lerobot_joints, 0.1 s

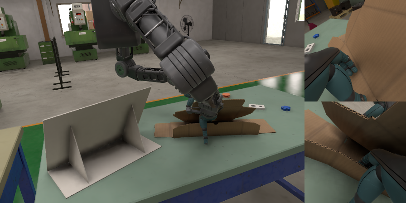R joints 28 59 -80 108 58 -27 -25, 321 -167 18, 1 -4 -100, 30 95 -3, 96, tips 15 -12 123, 21 106 124, 4 106 125, -13 107 121. L joints -8 15 -47 108 -5 -55 40, 334 -34 53, -10 -22 -97, -96 28 3, 55, tips 15 -12 125, 21 -82 125, 4 -82 125, -12 -82 122. Torso joints 506. Base. Camera -21 -1008 521, 13 93 -35, 98 -16 -7
{"right_j1.pos": 27.8, "right_j2.pos": 58.9, "right_j3.pos": -80.4, "right_j4.pos": 108.1, "right_j5.pos": 57.6, "right_j6.pos": -26.9, "right_j7.pos": -24.9, "right_grip.pos": 100, "right_thumb_x.pos": 14.6, "right_thumb_y.pos": -12.0, "right_thumb_z.pos": 122.8, "right_index_x.pos": 21.2, "right_index_y.pos": 105.6, "right_index_z.pos": 124.3, "right_middle_x.pos": 4.2, "right_middle_y.pos": 106.5, "right_middle_z.pos": 124.6, "right_ring_x.pos": -12.8, "right_ring_y.pos": 107.1, "right_ring_z.pos": 121.5, "left_j1.pos": -7.6, "left_j2.pos": 15.1, "left_j3.pos": -46.5, "left_j4.pos": 108.1, "left_j5.pos": -5.0, "left_j6.pos": -55.5, "left_j7.pos": 39.9, "left_grip.pos": 57, "left_thumb_x.pos": 15.3, "left_thumb_y.pos": -11.6, "left_thumb_z.pos": 124.8, "left_index_x.pos": 20.8, "left_index_y.pos": -81.7, "left_index_z.pos": 125.3, "left_middle_x.pos": 4.2, "left_middle_y.pos": -81.7, "left_middle_z.pos": 125.2, "left_ring_x.pos": -12.3, "left_ring_y.pos": -82.5, "left_ring_z.pos": 121.9, "t1.pos": 505.8, "forward.pos": 0.0, "left.pos": 0.0, "turn_left.pos": 0.0}

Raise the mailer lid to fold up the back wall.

{"right_j1.pos": 27.5, "right_j2.pos": 57.5, "right_j3.pos": -80.1, "right_j4.pos": 106.9, "right_j5.pos": 54.4, "right_j6.pos": -30.5, "right_j7.pos": -21.8, "right_grip.pos": 100, "right_thumb_x.pos": 14.7, "right_thumb_y.pos": -12.0, "right_thumb_z.pos": 122.8, "right_index_x.pos": 21.2, "right_index_y.pos": 106.0, "right_index_z.pos": 124.4, "right_middle_x.pos": -0.1, "right_middle_y.pos": 109.7, "right_middle_z.pos": 126.2, "right_ring_x.pos": -12.9, "right_ring_y.pos": 107.0, "right_ring_z.pos": 121.5, "left_j1.pos": -6.3, "left_j2.pos": 17.9, "left_j3.pos": -46.7, "left_j4.pos": 109.0, "left_j5.pos": 2.3, "left_j6.pos": -56.1, "left_j7.pos": 38.9, "left_grip.pos": 64, "left_thumb_x.pos": 15.3, "left_thumb_y.pos": -11.6, "left_thumb_z.pos": 124.8, "left_index_x.pos": 27.6, "left_index_y.pos": -93.4, "left_index_z.pos": 125.9, "left_middle_x.pos": 4.3, "left_middle_y.pos": -81.3, "left_middle_z.pos": 125.3, "left_ring_x.pos": -12.2, "left_ring_y.pos": -82.3, "left_ring_z.pos": 121.8, "t1.pos": 504.5, "forward.pos": -0.1, "left.pos": 0.0, "turn_left.pos": 0.0}
